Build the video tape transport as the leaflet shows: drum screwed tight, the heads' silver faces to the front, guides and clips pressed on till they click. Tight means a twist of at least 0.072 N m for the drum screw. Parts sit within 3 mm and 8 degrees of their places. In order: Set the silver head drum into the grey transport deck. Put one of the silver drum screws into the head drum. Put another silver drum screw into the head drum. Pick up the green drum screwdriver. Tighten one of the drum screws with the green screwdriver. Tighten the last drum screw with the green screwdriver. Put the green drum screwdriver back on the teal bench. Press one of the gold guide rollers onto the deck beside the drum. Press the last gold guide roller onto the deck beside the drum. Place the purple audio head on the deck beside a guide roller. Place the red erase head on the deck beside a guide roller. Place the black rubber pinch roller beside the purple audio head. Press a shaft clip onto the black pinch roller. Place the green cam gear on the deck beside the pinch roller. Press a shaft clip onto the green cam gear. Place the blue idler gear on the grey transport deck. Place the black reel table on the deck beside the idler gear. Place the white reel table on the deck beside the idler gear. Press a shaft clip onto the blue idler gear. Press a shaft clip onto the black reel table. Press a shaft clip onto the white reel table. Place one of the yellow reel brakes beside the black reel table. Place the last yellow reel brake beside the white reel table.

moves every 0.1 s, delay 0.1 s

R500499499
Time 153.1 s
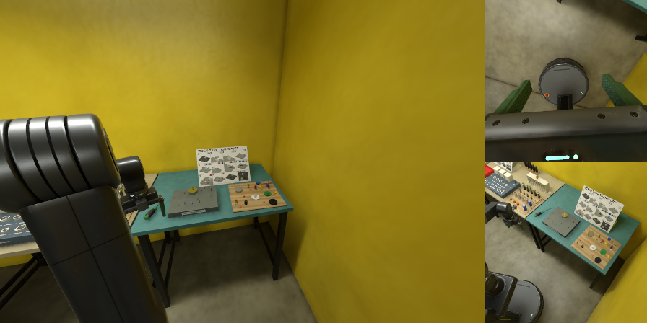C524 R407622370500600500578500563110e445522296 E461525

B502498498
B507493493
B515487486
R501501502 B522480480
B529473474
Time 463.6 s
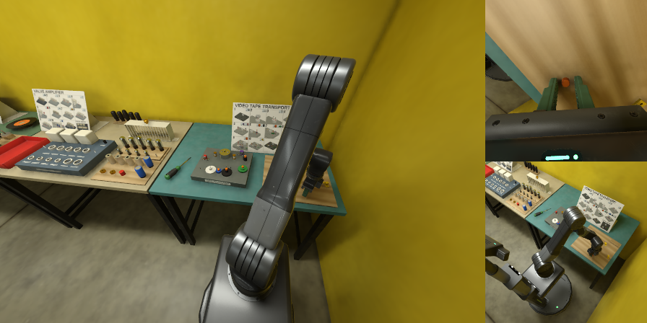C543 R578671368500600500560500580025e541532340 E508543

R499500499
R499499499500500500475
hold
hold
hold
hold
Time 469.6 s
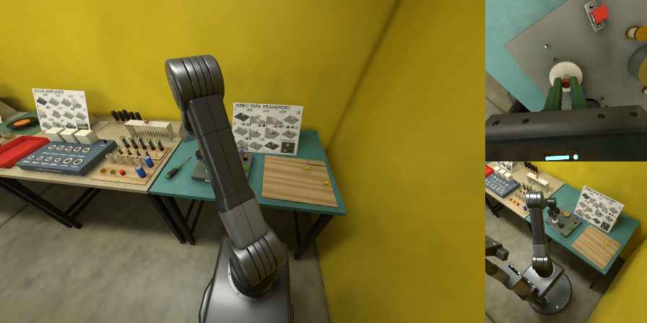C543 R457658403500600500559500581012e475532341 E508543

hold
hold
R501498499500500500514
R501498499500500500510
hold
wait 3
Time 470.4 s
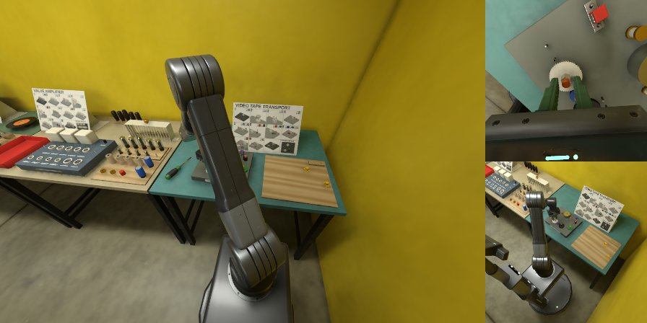C543 R457658403500600500559500581022e475532341 E508543

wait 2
R501492498
R504486499500501500500
R517484500500508500500
R531486501500515500506
R540491501500518501500
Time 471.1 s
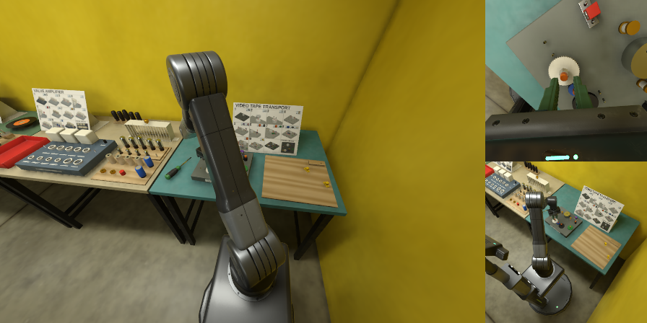C543 R460653403500600500563500578022e478530339 E508543

R543498501500518500500
R543501502500518500500
R544502501500518500500
R544502501500518499500
R544502502500518499500
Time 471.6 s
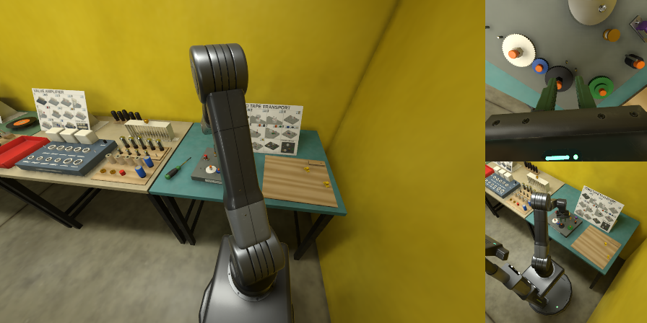C543 R483652404499600500586501551028e489527339 E508543

R543502502500518500500
R543502501500519500500
R544501501500519499500
R544501502500518499500
R543502502500518500500
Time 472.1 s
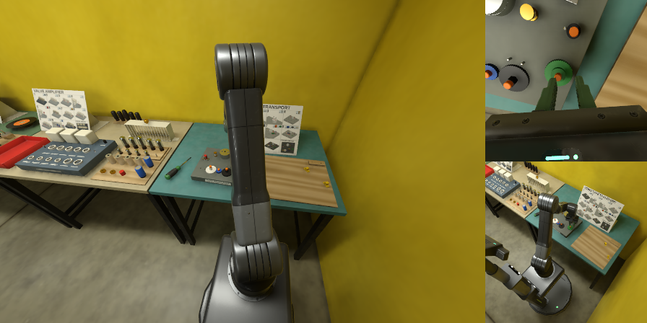C543 R506653405500600500598500518028e499527342 E508543

R543503501501518500500
R543502501501518499500
R543501501500518499500
R543502502500518500500
R543502502500518500500
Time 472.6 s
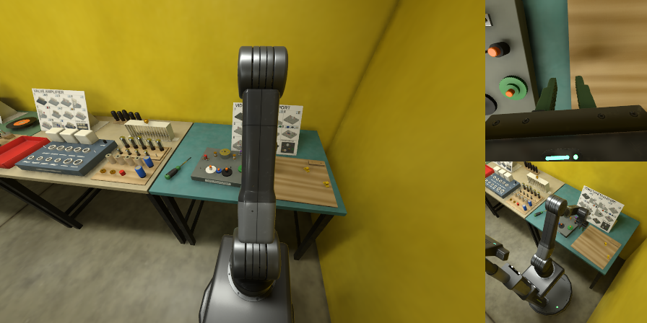C543 R530655406500600500599500483028e511529345 E508543

R543502501500518499500
R543502502500518499500
R543502502500518500500
R543502502500518500500
R543502501500518499500
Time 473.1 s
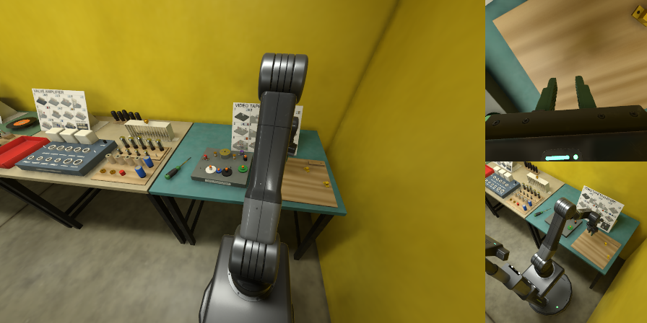C543 R554656408499600500587500451028e523533349 E508543

R542502501500518499500
R542502502500518499500
R542502502500518500500
R542503502500518500500
R540504501500518499500
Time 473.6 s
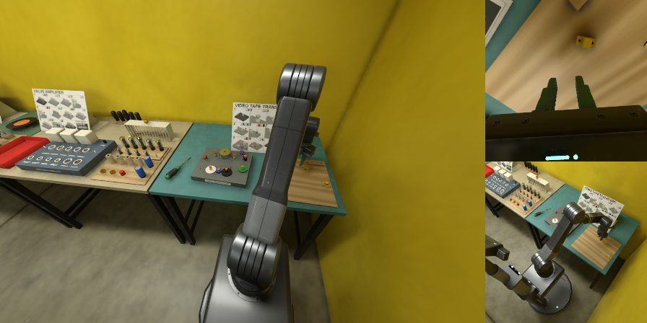C543 R578658409500600500565500424028e536539352 E508543

R530509501500514499500
R518511500501508500500
R507508500
R501502499500501499500
hold
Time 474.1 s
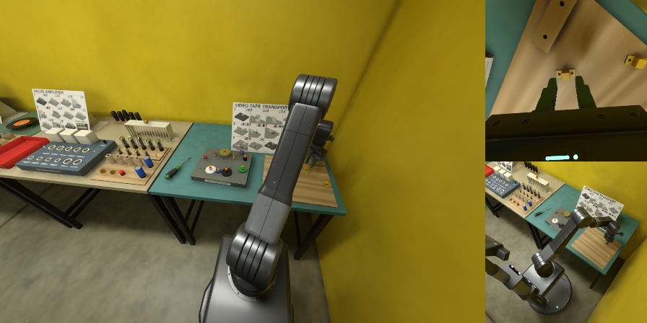C543 R592662409499600500547500412028e544545355 E508543

hold
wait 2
R498499500
R497499500
hold
hold
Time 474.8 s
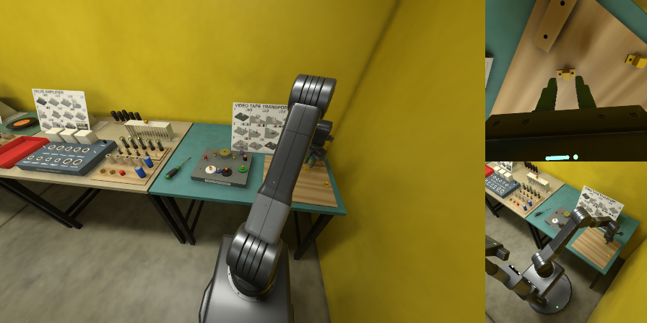C543 R591662410500600500547500412028e544545355 E508543

hold
R500505498
R499511498
R499513499
R499511499
R499509499
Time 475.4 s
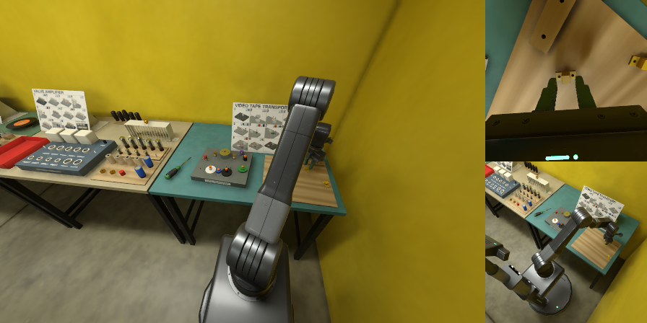C543 R591666410500600500547500412028e545547357 E508543

R499506499
hold
hold
R499499499500500500472
hold
hold
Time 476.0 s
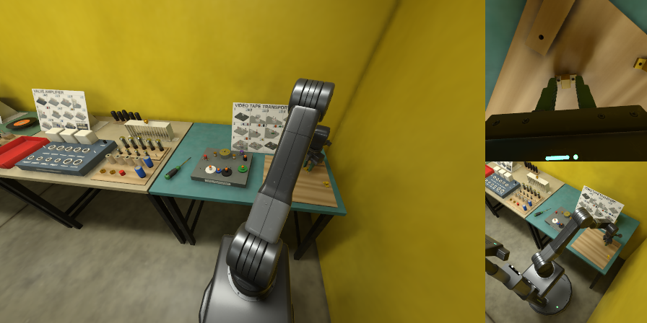C543 R591669409500600500547500412028e545549358 E508543

hold
hold
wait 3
R500492499
R497485499500499500500
R482480499500496500500
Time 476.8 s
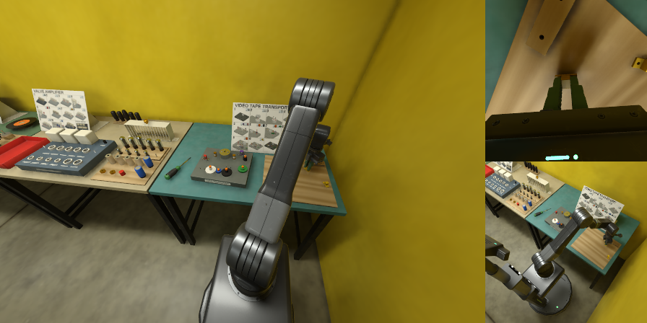C543 R591667409500600500547500412013e545548357 E508543

R466480499500492500500
R455483499500489500500
R450490498500488500500
R448493498500488500500
R447493498500489500500
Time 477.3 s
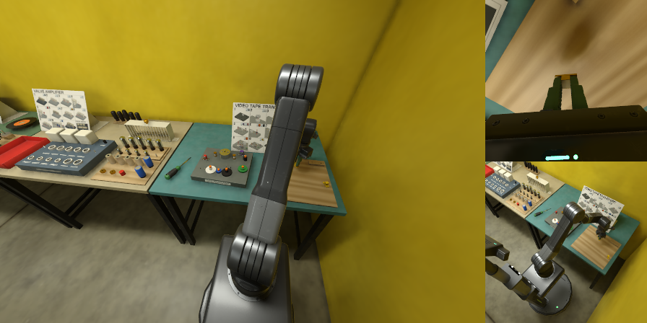C543 R570660409501600499562499421013e533539353 E508543

R447493498500489501500
R448493497500488501500
R449493498500488500500
R448494498500489500500
R448494498500489501500
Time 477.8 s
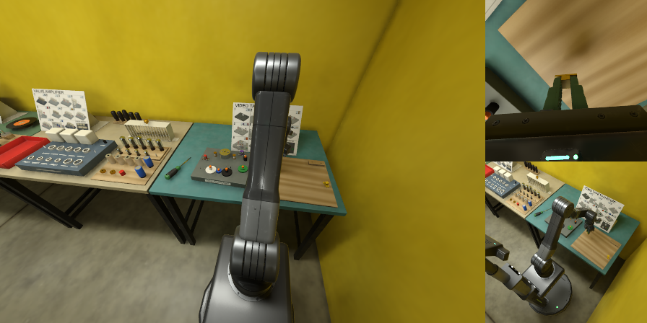C543 R542656409501600500578499437013e518532349 E508543

R448493497500489501500
R448493497500488501500
R448494498500488500500
R449494498500489500500
R449493498500489501500
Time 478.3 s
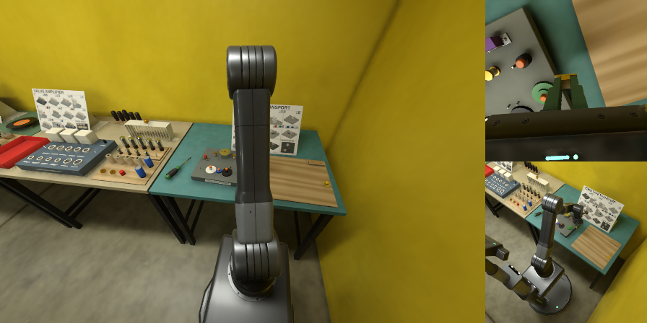C543 R513653408501600500590499456013e503528344 E508543

R449493498500488501500
R449494498500488501500
R450498498500489501500
R455503498500490500500
R472512498500494500500
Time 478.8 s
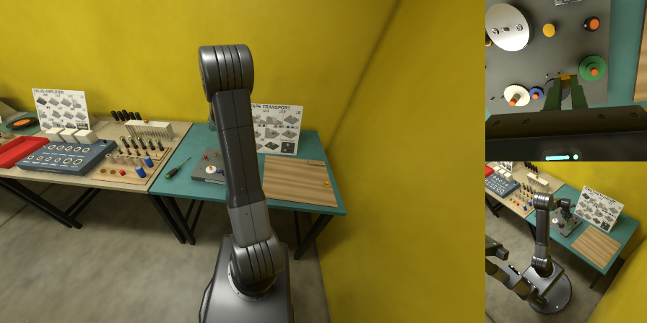C543 R485651407501600500597499476013e491528341 E508543

R490518499500497501500
R500513499
hold
hold
hold
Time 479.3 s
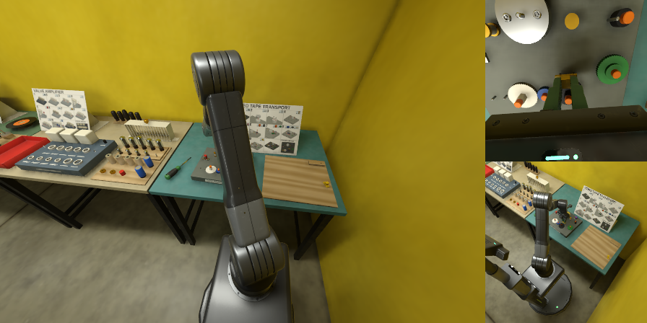C543 R480657407500600500598500480013e486531344 E508543

hold
hold
R501499499
R502499499
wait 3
R500502499
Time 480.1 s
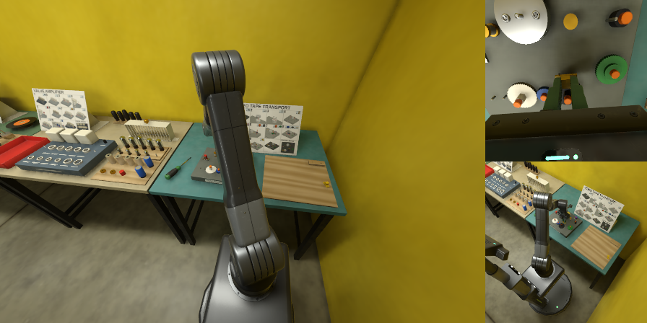C543 R481657407500600500598500480013e486531344 E508543

R500504499
R501506499
R501506498
R501506498
R500506499
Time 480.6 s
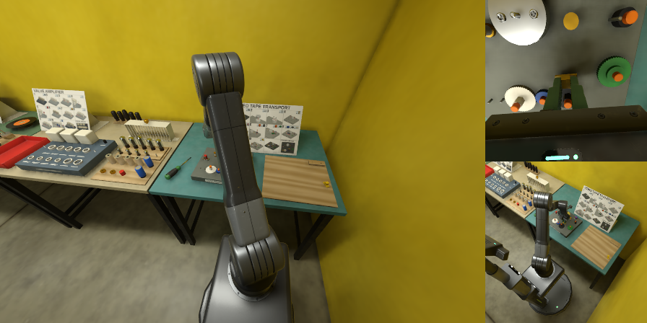C543 R481659407500600500598500480013e486532345 E508543

R500505499
R501503499
hold
R501500498
hold
hold
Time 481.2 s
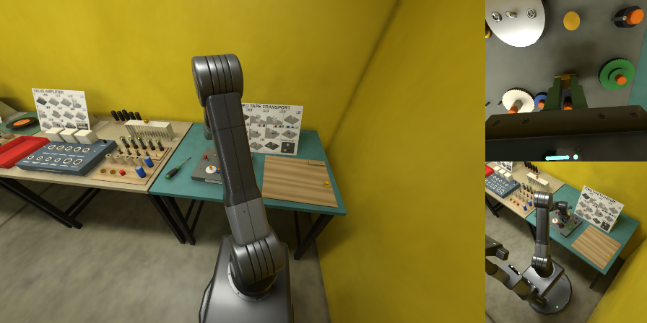C543 R481661407500600500598500480013e485533347 E508543

R501500499500500500515
R501500499500500500510
hold
hold
hold
hold
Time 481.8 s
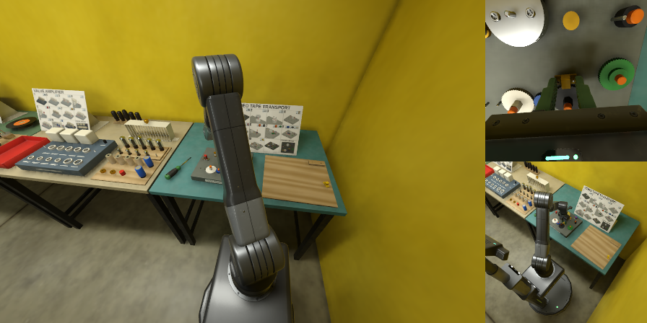C543 R481662407500600500598500480026e485533347 E508543

hold
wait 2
R500492499
R503486498500501500500
R518483495500505500500
R536485493500510500505
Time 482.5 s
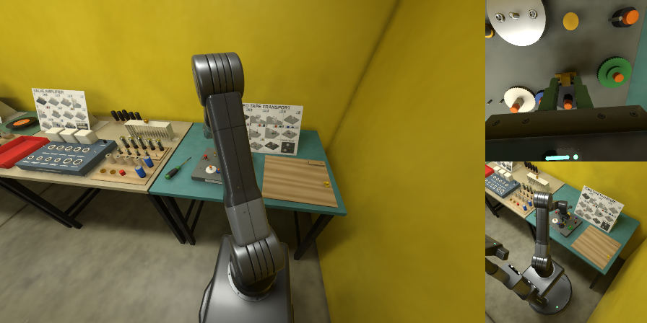C543 R481659407500600500598500480023e486531345 E508543

R548490491500513500500
R552497489500513500500
R553500489500513500500
R554501489500514499500
R554501490501514499500
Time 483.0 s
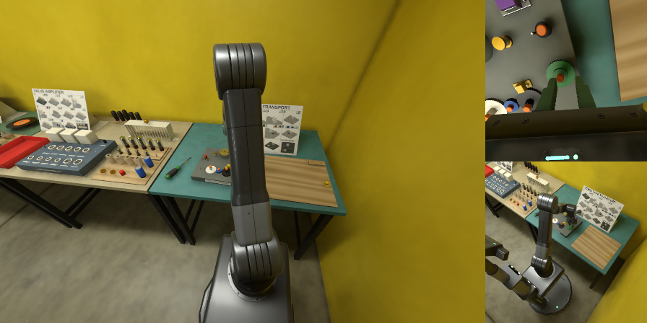C543 R506655402499600500591500458028e499527341 E508543

R553501489500513499500
R553501489500513500500
R553502489500513500500
R553501490500513499500
R553501490500513499500
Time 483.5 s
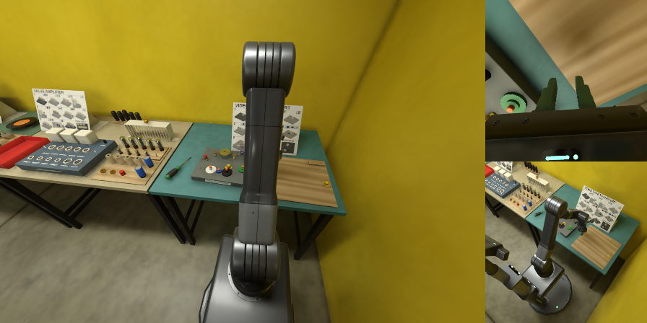C543 R535656397499600500577501436028e513527341 E508543

R553501490500513499500
R553501489500514499500
R552501489500514499500
R552501489500513500500
R553501490500513500500
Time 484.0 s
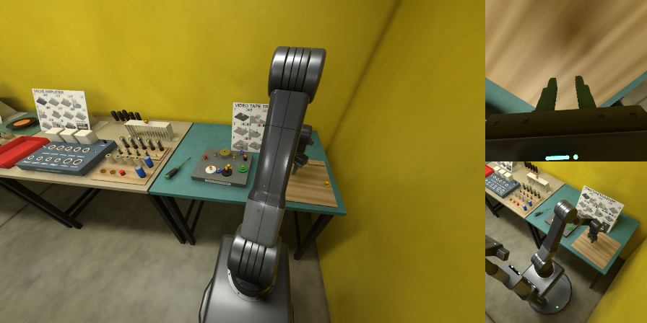C543 R564657391500600500558500419028e528529341 E508543

R553502490500513499500
R552501489500513499500
R551501489500513499500
R551502490500513499500
R547504491500512499500
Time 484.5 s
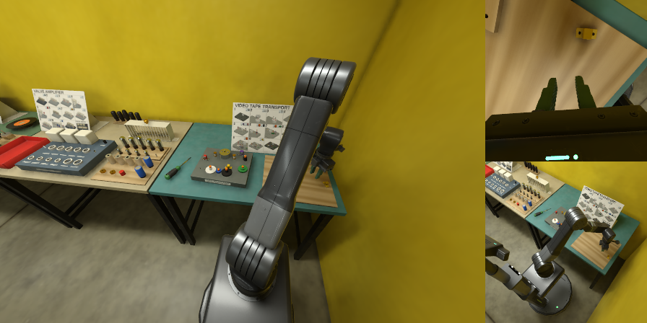C543 R594658386500600500536500407028e544534341 E508543

R534508493500509500500
R519510495500505500500
R507507498500502499500
R501502499500501499500
hold
